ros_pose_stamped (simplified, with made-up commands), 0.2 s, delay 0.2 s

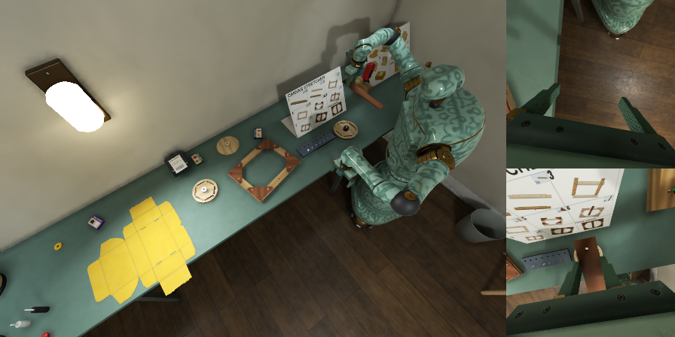R 438 -263 1080, 0 -1 -100, -72 -69 1, 35. L 450 253 898, -1 -1 -100, -68 73 0, 108. Base. Camera 707 885 1999, 17 -49 -86, -98 -18 -9
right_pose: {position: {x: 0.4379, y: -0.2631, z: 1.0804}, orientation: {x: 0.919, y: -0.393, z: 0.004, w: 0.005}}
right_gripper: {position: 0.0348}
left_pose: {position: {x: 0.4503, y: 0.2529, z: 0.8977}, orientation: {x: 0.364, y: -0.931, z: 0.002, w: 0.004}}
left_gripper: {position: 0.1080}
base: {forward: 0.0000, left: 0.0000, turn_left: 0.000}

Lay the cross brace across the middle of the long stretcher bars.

right_pose: {position: {x: 0.4363, y: -0.2500, z: 1.0783}, orientation: {x: 0.934, y: -0.358, z: 0.001, w: 0.001}}
right_gripper: {position: 0.0253}
left_pose: {position: {x: 0.4504, y: 0.2527, z: 0.8977}, orientation: {x: 0.364, y: -0.931, z: 0.003, w: 0.004}}
base: {forward: 0.0000, left: -0.0002, turn_left: 0.000}
